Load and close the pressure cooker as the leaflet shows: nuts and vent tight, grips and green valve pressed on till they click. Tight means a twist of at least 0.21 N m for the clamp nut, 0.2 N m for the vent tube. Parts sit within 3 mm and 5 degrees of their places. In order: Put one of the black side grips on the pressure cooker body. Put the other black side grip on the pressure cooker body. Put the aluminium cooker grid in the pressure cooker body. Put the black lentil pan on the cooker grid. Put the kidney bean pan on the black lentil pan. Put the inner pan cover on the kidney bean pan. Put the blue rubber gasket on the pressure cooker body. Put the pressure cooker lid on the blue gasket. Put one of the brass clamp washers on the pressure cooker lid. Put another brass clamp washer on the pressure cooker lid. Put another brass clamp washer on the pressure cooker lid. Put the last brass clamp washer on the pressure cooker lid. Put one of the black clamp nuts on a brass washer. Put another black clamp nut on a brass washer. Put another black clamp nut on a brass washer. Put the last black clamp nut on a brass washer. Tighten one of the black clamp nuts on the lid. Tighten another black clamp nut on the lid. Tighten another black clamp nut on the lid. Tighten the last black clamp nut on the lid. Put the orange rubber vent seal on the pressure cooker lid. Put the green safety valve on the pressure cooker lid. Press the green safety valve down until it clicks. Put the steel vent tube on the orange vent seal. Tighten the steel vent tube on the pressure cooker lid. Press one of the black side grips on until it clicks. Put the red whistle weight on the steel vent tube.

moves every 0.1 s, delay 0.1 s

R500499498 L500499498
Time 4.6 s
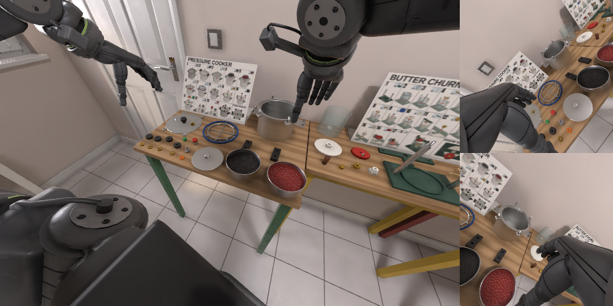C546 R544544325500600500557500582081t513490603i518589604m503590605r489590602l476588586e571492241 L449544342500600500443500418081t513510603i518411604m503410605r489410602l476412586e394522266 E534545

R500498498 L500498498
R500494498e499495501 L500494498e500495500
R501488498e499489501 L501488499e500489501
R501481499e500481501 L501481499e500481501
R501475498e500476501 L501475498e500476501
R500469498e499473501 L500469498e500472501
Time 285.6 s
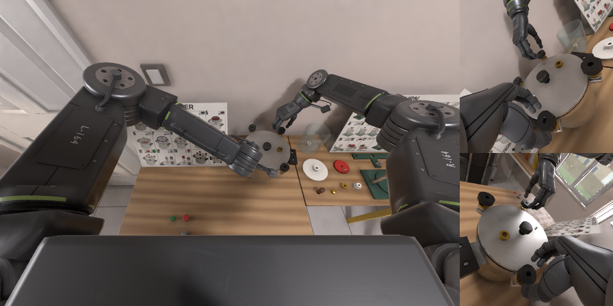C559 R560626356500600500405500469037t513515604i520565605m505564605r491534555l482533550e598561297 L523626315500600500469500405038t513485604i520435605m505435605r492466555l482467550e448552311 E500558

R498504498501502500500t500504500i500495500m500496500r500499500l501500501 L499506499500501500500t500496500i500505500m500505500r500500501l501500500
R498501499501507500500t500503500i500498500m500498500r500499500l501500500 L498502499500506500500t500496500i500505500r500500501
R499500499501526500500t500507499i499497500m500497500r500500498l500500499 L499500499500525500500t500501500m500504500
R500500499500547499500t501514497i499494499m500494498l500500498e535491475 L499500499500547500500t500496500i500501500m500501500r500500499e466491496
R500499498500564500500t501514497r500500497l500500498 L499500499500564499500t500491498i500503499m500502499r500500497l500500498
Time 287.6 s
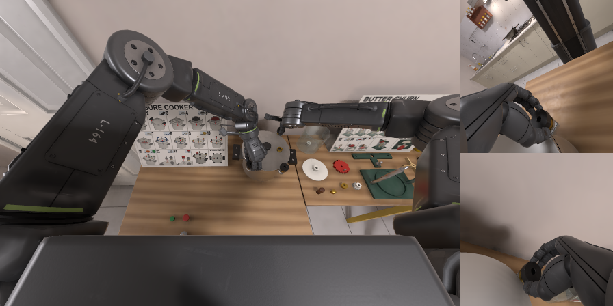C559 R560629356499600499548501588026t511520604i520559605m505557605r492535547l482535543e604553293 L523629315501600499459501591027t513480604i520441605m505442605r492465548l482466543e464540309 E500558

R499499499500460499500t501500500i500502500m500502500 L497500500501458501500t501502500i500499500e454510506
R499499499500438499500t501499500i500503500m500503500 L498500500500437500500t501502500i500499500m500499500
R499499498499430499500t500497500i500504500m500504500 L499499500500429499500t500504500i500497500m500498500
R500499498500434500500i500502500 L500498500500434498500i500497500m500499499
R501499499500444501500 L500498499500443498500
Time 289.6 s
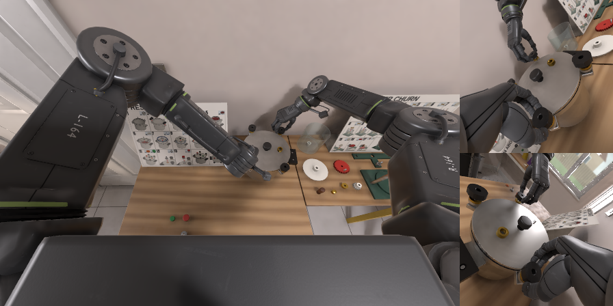C559 R560629356500600500401500487032t513517604i520562605m505562605r492534555l482533550e602563294 L523629315499600499453499412025t511479603i520439605m505442603r492466552l482467547e453539311 E500558

R499498498501568501500t501516497i499493499m500493498l501500498 L500499499501568498500t503487497i499510498m500506499r500500498
R499498497502561502500i499493499r500500498 L500499499500560498500t502487497r499500498l500499498
R499497497502554502500t502514496i499491498m500493498r500500498l501500498 L500498499500553499500
R497498496501550502500t502514496i499490498r500500498e505486495 L499498498500551499500r500499499
R497498497501551502500r500500498l500500498e504504495 L499498498500552499500e538484494
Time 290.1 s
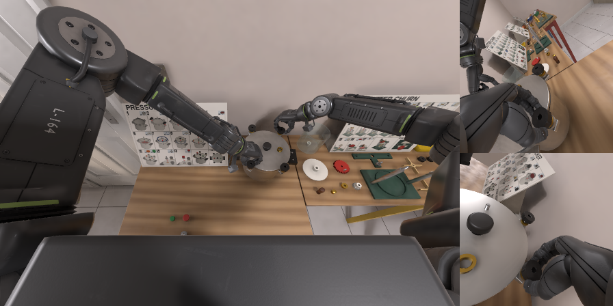C559 R561629356502600499427502568025t512522604i520561605m505559604r492534553l483533547e614554284 L523629316500600501402500481024t510478604i520440605m504443604r491466549l482466544e449531309 E500558

R497498497501553501500r500500498l500500498 L499498498499553500500t503489497i499508498m501505498r500499499l500499499e529500498
R498497498502560500500 L499499497499559501500t502490498i500507499m501503499e520518503
R498497499502567500500t505514497r500500498l500500498 L498499496500566501500t502491498i500505499m500501499r500499499e515533507
R498497499502573500500e473515526 L497499496500571501500t502491498e513545508
R497497499502573499500e463506535 L496499497501571501500t502493499i499503500m500501500e515553508
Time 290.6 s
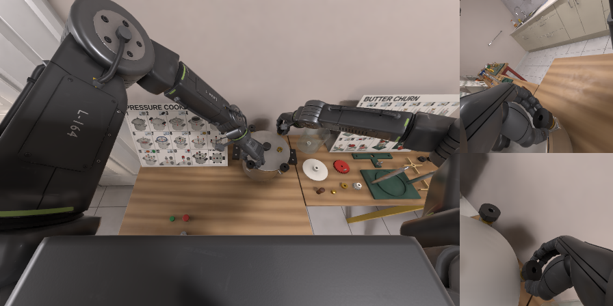C559 R560629355500600498494502600025t511522604i521560605m505559605r492534550l482533545e613557284 L524628315502600500416501555025t510479604i520441605m505443604r492465547l482465543e460530308 E500558

R497497499502555499500t504513497i498493499m500496499r500501498l500501499 L495500499501553502500t503493499e514541504
R498497499501533498500t504511498i499494499m500497500e477497521 L496500500501531501500t503490498i500503499e508526502
Rt504509498i499495499m500499500 L497500500500512501500t502492499
Rt503506499i499496499r500501499l500501500 L497500499t502496499i500504499
Rt502504499i499498499m500501500r500501501 Lt502495499r499500501l500500501
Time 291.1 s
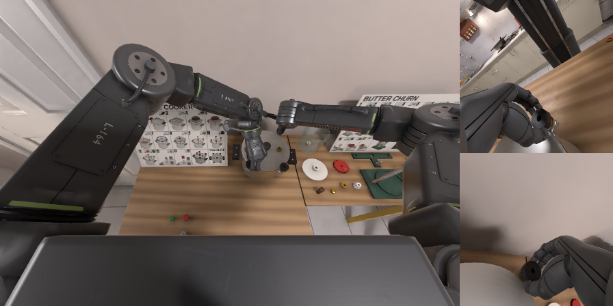C559 R560629356499600500558500582026t513520605i520559605m505558605r492535547l482534543e603559293 L523628315500600500469500595026t510479604i520440605m505441605r492464547l482465543e463544310 E500558

Rt502504499r500500502l500500502 Lt503494499i499505499m500504498
Rt502504500r500500503 L498499499500500500500m500505498
Ri500498500m501499500r500499502l501499502 Lr500499499l500500499
Rt502504499r500499502l501499502 Li500505499
hold
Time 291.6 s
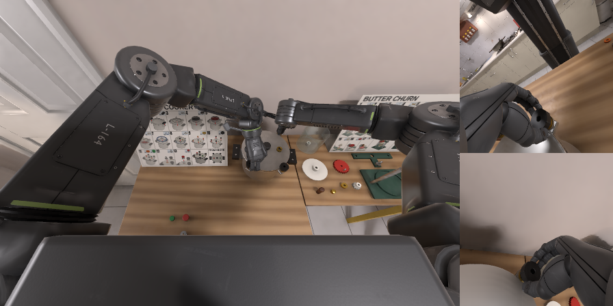C559 R560629356500600500559500581028t513519605i520560605m505559605r492535550l482534545e603558294 L523628315500600500470500595026t510479604i519440605m505441604r491464548l481465544e464544310 E500558

R498499499t501503500i500499500 Lt502496499i500503499m500503499
R497499499500498500500t500501500m499500500r500501499l500500499 L498500499500497499500t500499500i500501500m500501500l500500501
R497499499500490500500t500499500i500502500m500502500e504494498 L497500499500489499500t500501500i500499500m500499500r500500501e487505503
R498499500500470500500t500498500i500502500m500503500 L497500499500469500500t500502500i500499500m500499500e466505504
R499499500500449500500t500497500i500503500m500503500 L498500499500448500500t500502500i500498500m500498500
R500499499500434500500t500496500i500503500m500503500e530488473 L499500499500433499500t500503500i500498500m500498500
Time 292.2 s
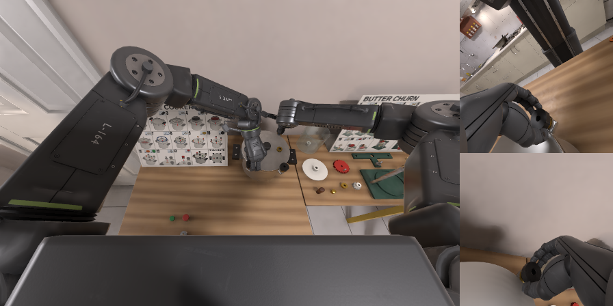C559 R559629356500600500550500586031t512518605i520561605m505561605r492535550l482533545e604557293 L523629315500600500461500592029t510480604i520438605m504439605r491464548l481465544e461545311 E500558

R501499497500430500500t500496500i500503500m500503500r500499502l500500501 L500499499500429499500t500503500i499497500m500498500
R501499497501437501500t500498500i500501500r500499504l500500503e516482485 L500498499500435498500
R501499498501446501500 L500497499500444498500
R500498500501453501500r500499502l500500502 L500497499500451498500t501503500i501500500m500501500r500502502l501501502
R500498502501456501500r500500502l500500501e499496503 L499498499500455499500t502503500i501501500m501501500r500501503l500501502
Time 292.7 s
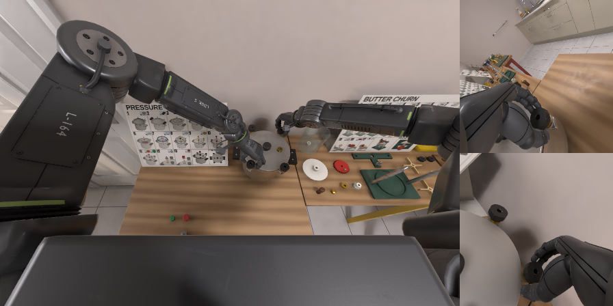C559 R560629356501600499467502595038t512514605i520564605m505564606r492534553l482533548e613551285 L523629316499600500405499530036t510483604i519435605m504435605r491464548l481465544e449535310 E500558

R500497502501457501500l500500501e499516501 L499499499500456499500t502502500m501500500r500503503l501502504
R499498501501456501500l500500501e501534498 L499499499500456499500r500502503l500500503e528477491
R499498500501452501500l500500501 L499499499501452499500r500501503e526484492
R499499499500443501500 L499499499501443500500t501500500l500500501e521495496
R497499499500434502500t500502500i500499500m500499500 L498500499500434501500t501498500r500499503l501501502e512514503
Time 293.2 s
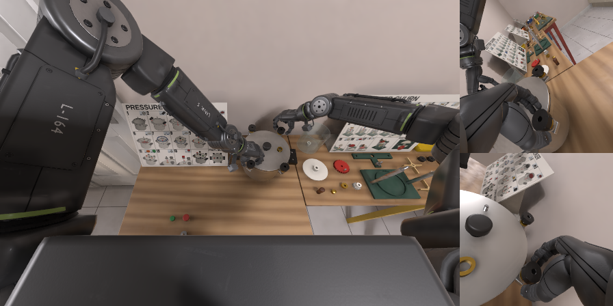C559 R560629356502600499419502559038t512514605i520564605m505565606r492534555l482533549e613556285 L524629315501600499405501469038t512486604i520436605m505436605r492467553l481466548e459524307 E500558

R496498499500427502500 L497501498500429501500t501493500i500503500m500503500r500499501l501501501e501536511
R495498499500434502500t500505500i500496500m500495500 L495501497499435502500t501488498i500506499m500505499r500499498l501500498e492550515
R496498499500456502500t500505499m500497499 L495501496499457502500t502483497i499507499m500507498e490544512
R498498498500487500500t500502500i500498500m500499500 L497500497499488502500t503489498i499503499m500503499e482534508
R500500498500523499500t500502500i500499500m500499500 L500500498500524501500t503488498i499503500m500503500r500500498l500500498e463522506
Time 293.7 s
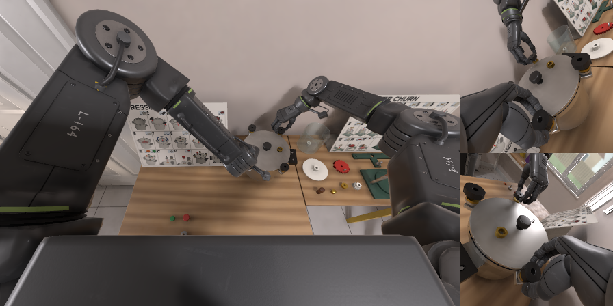C559 R560629357500600500403500477031t512517605i520561606m505561605r492534555l482533550e599564296 L523629315501600500462500408028t511481604i520441604m505440604r492466553l482467547e460535310 E500558

R501499498500550499500t500508498i500496499m500496499r500500499 L501500499501551500500i499505499r500500498
R500499498500567499500t501515497i499493499m500493498r500500497l500500498 L500499500501567499500t502486497i500509499m500505499r500500498l500500498e465488498
R500499498501571500500t502517496i499492498m500492498l501500498 L500499499500571499500m500506499r500500498
R499498497501566501500t503515496i499492498m500494498 L500499499500566499500t501485496r500500498l500499498
R499498497502559502500t503515496i499491498m500493498r499500498l501500498 L500499499500560499500i499509498m500506498r500499498
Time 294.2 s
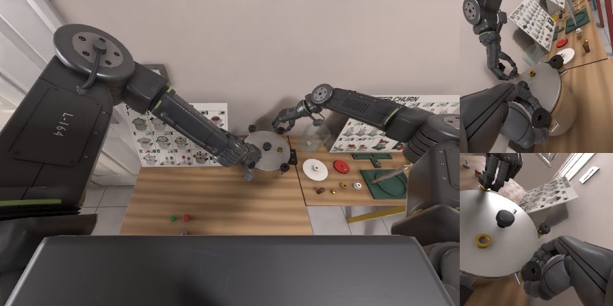C559 R561629357503600499406503534025t511521604i520559605m505558605r492534553l482533548e610560287 L524629315499600500418500443025t511479604i520441605m505442604r492466550l482466545e448536310 E500558

R498498496501555502500t503513497i499492499m500494499r499500498e510488490 L499499499500555499500
R497498496501555502500t503512498r500500498l500500498e506505492 L499498499500555499500t503486497i499508498r500499499l500499499e532486495
R497498497502556501500t503509498i499494499m499495499r500500498l500500498e502517495 L500498498499556500500e527499498
R497498498503562500500t504506499i499495499m499496499r500500498 L500498498499562500500e519517503
R497498499503568500500t505504499i499496499m500497499r500501498l500501498 L499499497500567501500t501486497i499506499m500503499r500499499e513533507
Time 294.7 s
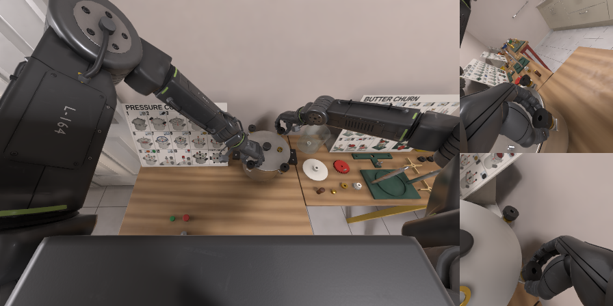C559 R560629356501600497458503591025t510521604i520559606m505559605r492534550l482533545e615557282 L524629315501600501402501520025t511480604i520442605m505443604r492465548l482465543e457527308 E500558

R497498499503573500500t504503499i499497499r500501499l500501499e473514526 L498499497500572501500t501488497i499504499m500501500e512546508
R497498499502574500500t503502499m500498499r500501500l500501500e463502536 L497500498501572501500t501490498i500503499e515554507
R497498498502556499500t501502500i500499500m500499500r500500501l500500501e466493533 L497500499501554501500t501496500i500501500m500501500e511545504
R497497499502531498500t499500500i500502500m500502500r500499500 L497500500501529501500t501500500i501500500m500500499r500501501e504533503
R498497499501494498500t500499500i500503500m500503500r500499500l500499500e497488504 L497500500500492501500t500501500i500499500e481520503
